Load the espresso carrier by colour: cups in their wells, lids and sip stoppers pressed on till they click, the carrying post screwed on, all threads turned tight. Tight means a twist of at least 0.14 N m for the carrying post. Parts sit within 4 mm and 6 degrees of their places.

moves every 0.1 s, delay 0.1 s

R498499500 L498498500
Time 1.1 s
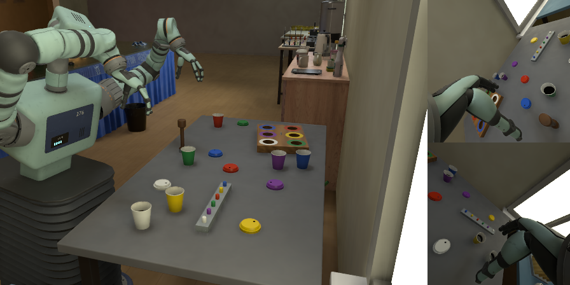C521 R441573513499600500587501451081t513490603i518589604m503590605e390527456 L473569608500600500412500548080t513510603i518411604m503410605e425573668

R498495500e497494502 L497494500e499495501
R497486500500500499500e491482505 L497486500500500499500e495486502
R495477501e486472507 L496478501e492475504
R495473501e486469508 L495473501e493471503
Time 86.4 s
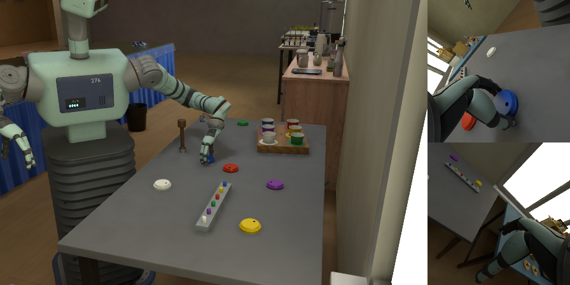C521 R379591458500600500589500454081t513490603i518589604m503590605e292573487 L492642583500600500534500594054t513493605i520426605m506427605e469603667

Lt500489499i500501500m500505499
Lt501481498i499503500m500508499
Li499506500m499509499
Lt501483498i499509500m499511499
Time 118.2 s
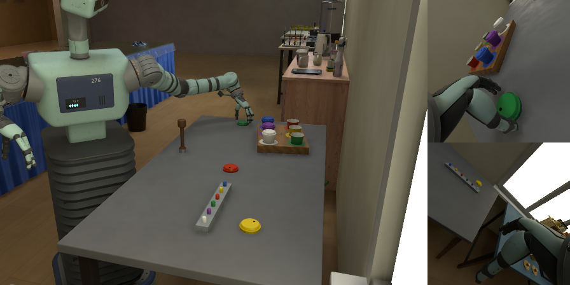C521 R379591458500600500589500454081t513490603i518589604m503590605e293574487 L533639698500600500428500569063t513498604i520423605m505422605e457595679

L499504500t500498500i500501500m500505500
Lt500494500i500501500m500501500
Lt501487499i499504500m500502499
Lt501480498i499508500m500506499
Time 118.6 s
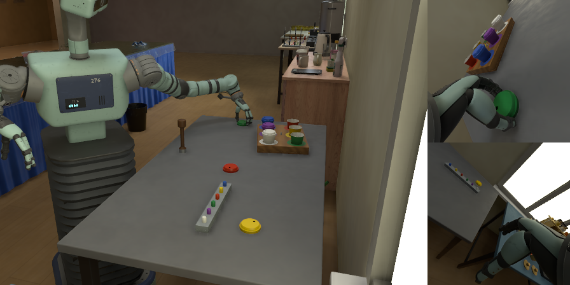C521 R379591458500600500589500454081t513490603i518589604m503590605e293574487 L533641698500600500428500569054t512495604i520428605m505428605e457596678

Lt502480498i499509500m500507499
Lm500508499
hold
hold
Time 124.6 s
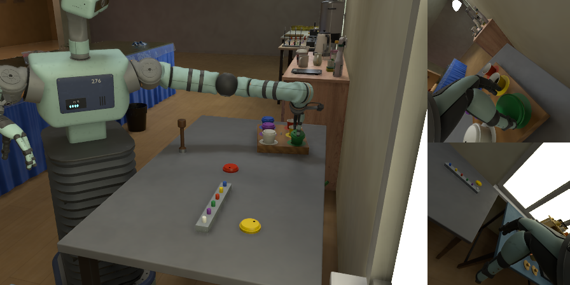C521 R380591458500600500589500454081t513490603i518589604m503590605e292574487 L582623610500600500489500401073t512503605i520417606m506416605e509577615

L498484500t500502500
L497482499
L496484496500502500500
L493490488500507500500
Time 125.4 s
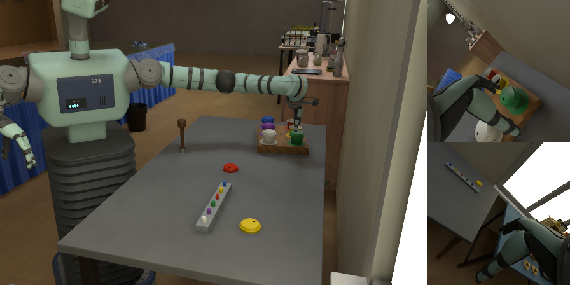C521 R380591458500600500589500454081t513490603i518589604m503590605e292573487 L576615597500600501467501406080t513507604i520414605m506414605e508576620

L477499449499526501500
L477498449499526501500
L477498449499525501500
L478499449499526501500
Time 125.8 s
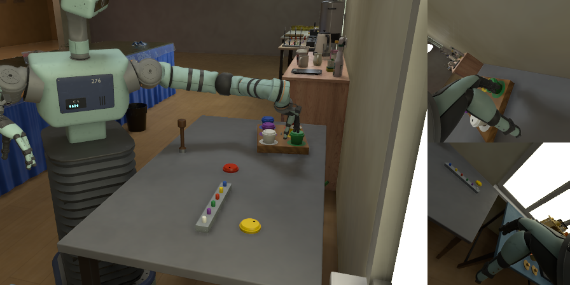C521 R380591458500600500589500454081t513490603i518589604m503590605e292573487 L567615575500600501434501425080t513507604i520414605m506414605e508579618

L478499449499526500500
L478498449499526500500
L478498449499526500500
L478499449499525500500
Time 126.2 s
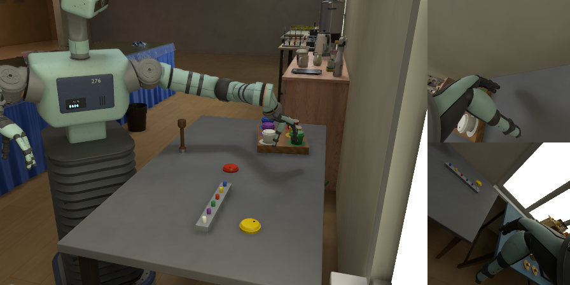C521 R380591458500600500589500454081t513490603i518589604m503590605e292573487 L558615555500600501412500452080t513507604i520414605m506414605e508582612

L478499449499525500500
L478498450500526501500
L478498450500526500500
L478499450499526500500
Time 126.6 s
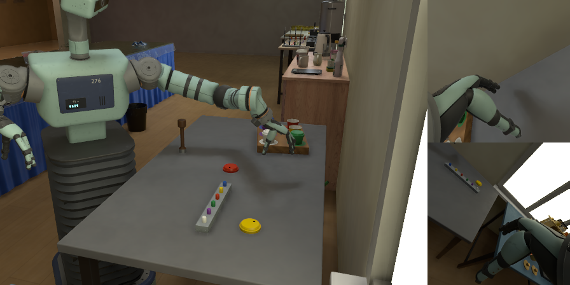C521 R379591458500600500589500454081t513490603i518589604m503590605e292573487 L548615529500600501400500494080t513507604i520414605m506414605e506587598

L478499450499526500500
L479498450499526500500
L479498450499526500500
L478499449499526500500
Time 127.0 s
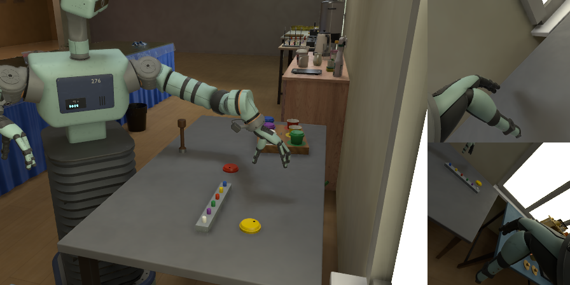C521 R379591458500600500589500454081t513490603i518589604m503590605e292573487 L540615510500600501404500528080t513507604i520414605m506414605e504588588

L478500449499525500500
L479504451499525500500
L480511453499524500500
L483522458499522500500
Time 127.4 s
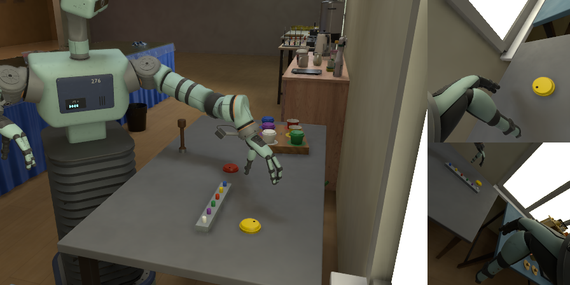C521 R379591458500600500589500454081t513490603i518589604m503590605e292573487 L529617484500600501425500566080t513507604i520414605m506414605e497587570

L485532465499519500500
L489533475499513500500
L493529484499508500500
L497520493499504500500
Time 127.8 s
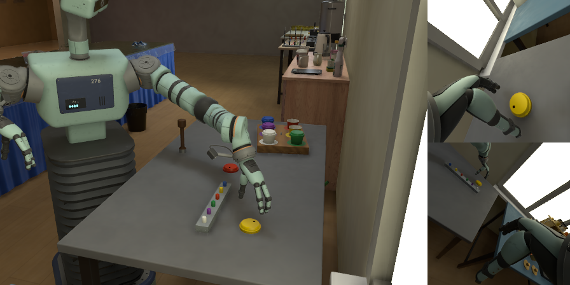C521 R379591458500600500589500454081t513490603i518589604m503590605e292573487 L524629471500600501442499582080t513507604i520414605m506414605e490588561

L499513500499502500500
L499506502
hold
hold
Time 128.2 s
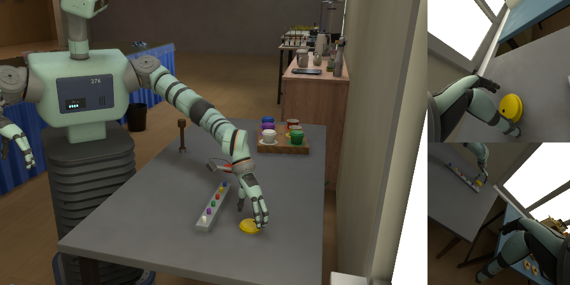C521 R379591458500600500589500454081t513490603i518589604m503590605e292573487 L523636468500600500446500584080t513507604i520414605m506414605e487590559

hold
hold
L500498502
L500498503
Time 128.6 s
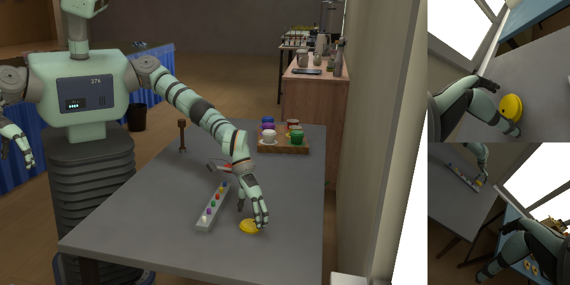C521 R379591458500600500589500454081t513490603i518589604m503590605e292573487 L523636468500600500446500584080t513507604i520414605m506414605e487590559

hold
hold
hold
L500506501t500493500i500505500m500506500
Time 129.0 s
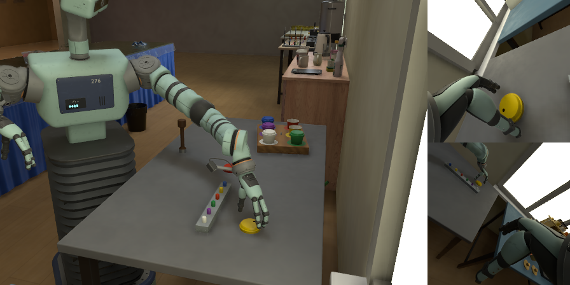C521 R379591458500600500589500454081t513490603i518589604m503590605e292573487 L523636469500600500446500584080t513507604i520414605m506414605e488590559

L500514500t500488500i500510500m500511500
L499514501t500488500i500511500m500512500
L499509501t500489500i500510500m500512500
L500503502t500489500i500510500m500511500
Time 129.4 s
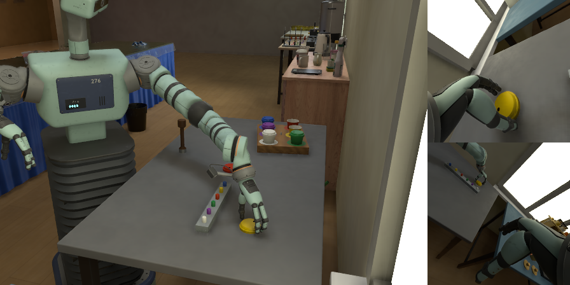C521 R379591458500600500589500454081t513490603i518589604m503590605e292573487 L523641468500600500446500584057t513495605i520425606m506426605e486591558

Lt500499500i500505500m500502500
Lt500493500i500500499m500502500
Lt501486499i499502500m500504499
L499500502t501480498i499505500m500507499
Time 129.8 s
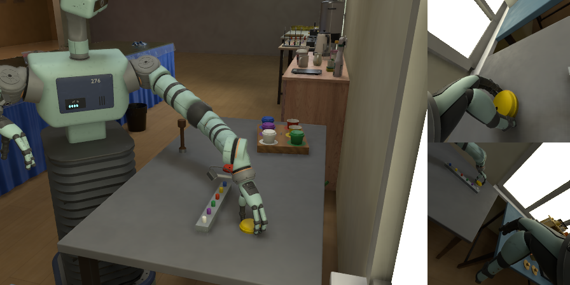C521 R379591458500600500589500454081t513490603i518589604m503590605e292573487 L523642468500600500446500584054t513494605i520427605m506428605e486591558

Lt501482498i499507500
Lt501482498i500509500m500509499
hold
L499499502
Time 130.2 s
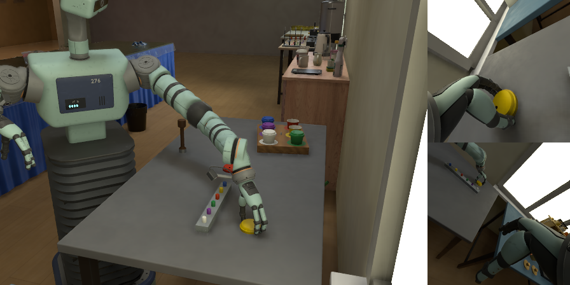C521 R379591458500600500589500454081t513490603i518589604m503590605e292573487 L523642468500600500446500584052t513492604i520427605m506428605e485591558

L499492502
L499483503
L501470506500498500500
L502461511500496500500
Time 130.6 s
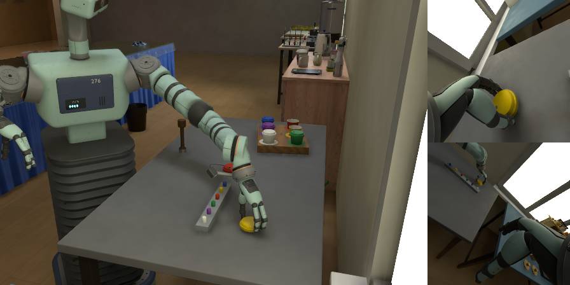C521 R379591458500600500589500454081t513490603i518589604m503590605e292573487 L523639468500600500446500584052t513492604i520427606m506428605e487590559

L506459522500492500500
L511462533500487500500e521494526
L515471543500483500500
L517481549500481501500
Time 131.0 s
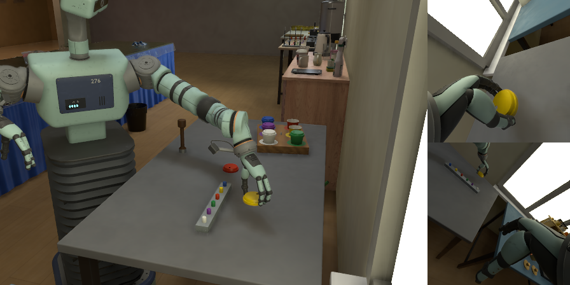C521 R379591458500600500589500454081t513490603i518589604m503590605e292573487 L526622477501600500436501577052t513492604i520427606m506428605e495588568

L518490551501480501500
L518496552501479501500
L518499553501478500500
L518499553501478500500
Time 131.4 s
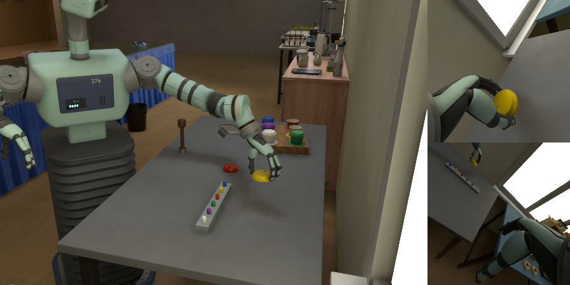C521 R379591458500600500589500454081t513490603i518589604m503590605e292573487 L534617499500600499416500554052t513492604i520427606m506428605e502589584

L518499552501478501500
L518500552501479501500
L519500553501479500500
L519499553500478500500
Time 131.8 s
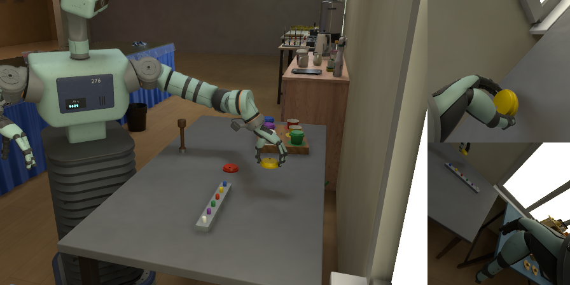C521 R379591458500600500589500454081t513490603i518589604m503590605e292573487 L542617521500600500403500525052t513492604i520427606m506428605e506589600

L518499553500478500500
L518499553501478500500
L518499553501478501500
L518499553501478501500
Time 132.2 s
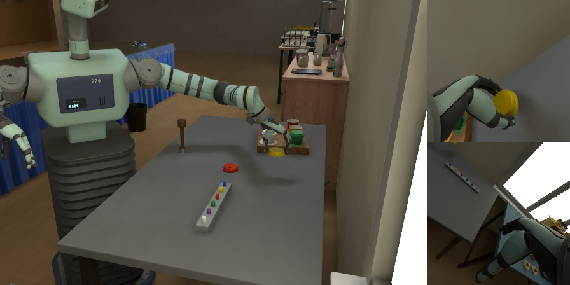C521 R379591458500600500589500454081t513490603i518589604m503590605e292574487 L550617544500600499400500492052t513492604i520427606m506428605e507584615

L518500553501478500500
L518500553501479500500
L518499553500479500500
L518499553500478500500
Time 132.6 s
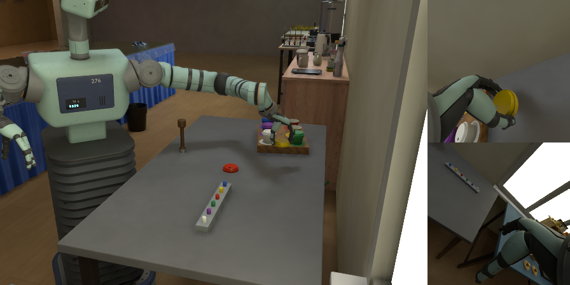C521 R379591458500600500589500454081t513490603i518589604m503590605e292574487 L559617567500600500408500461052t513492604i520427606m506428605e507578627

L518498552501478500500
L518498552501479500500
L518499552501479500500
L517499553501478500500
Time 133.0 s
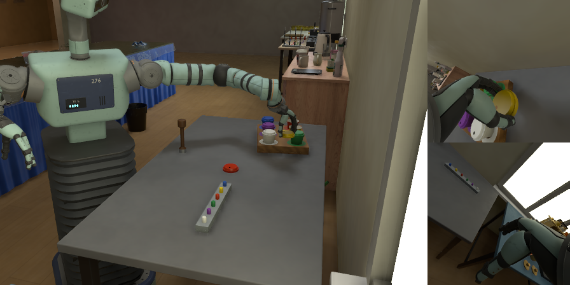C521 R380591458500600500589500454081t513490603i518589604m503590605e292574487 L567617589500600500426500433052t513492604i520427606m506428605e505571635

L517498553501478500500
L517499552500479500500
L517499551500479499500t502482498i498508500
L517499550501480499500
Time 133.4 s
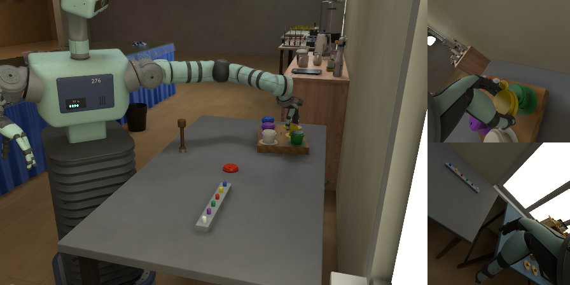C521 R380591458500600500589500454081t513490603i518589604m503590605e292574487 L575617612499600499451499413052t513492604i520427606m506428605e504568638

L514500543501483500500
L510503534501486500500
L506506523501491499500
L503507514501495499500
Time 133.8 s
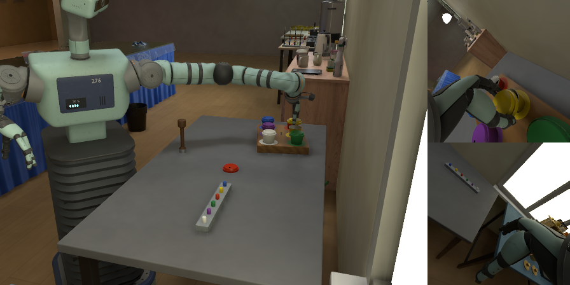C521 R380591458500600500589500454081t513490603i518589604m503590605e292574487 L582618631499600499476499403052t514492605i519427606m506428605e506570634

L500505507501497500500
L499500502
hold
hold
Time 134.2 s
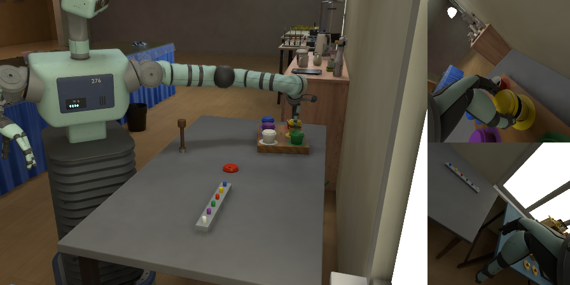C521 R380591458500600500589500454081t513490603i518589604m503590605e292574487 L584620634499600500481500402052t514492605i519427606m506428605e506572631

hold
hold
L498498500
L497498499t500483498
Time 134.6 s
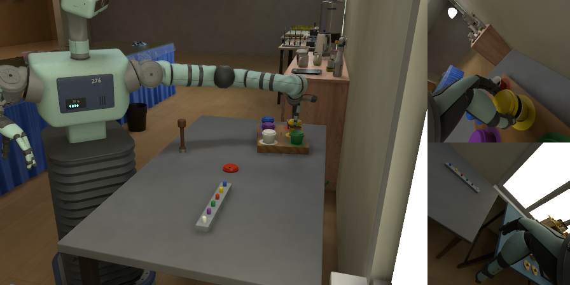C521 R380591458500600500589500454081t513490603i518589604m503590605e292574487 L584620634499600500481500402052t514492605i519427606m506428605e506572631

hold
hold
hold
L499503500t501474495i500513499m500513498
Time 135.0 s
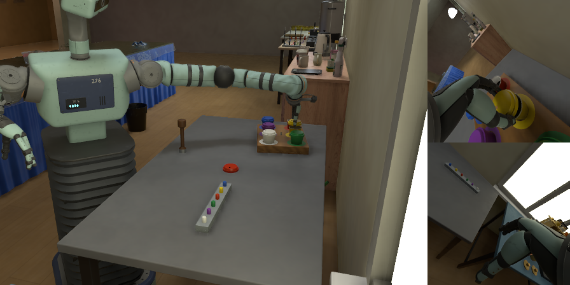C521 R380591458500600500589500454081t513490603i518589604m503590605e292574487 L583621634500600500481500402052t514492604i519427606m506428605e506572631

L499507499t501469493i499515498m500516497
L499507499500501500500t501469493i499516498
L499506500
L499504501t502469493m499516497
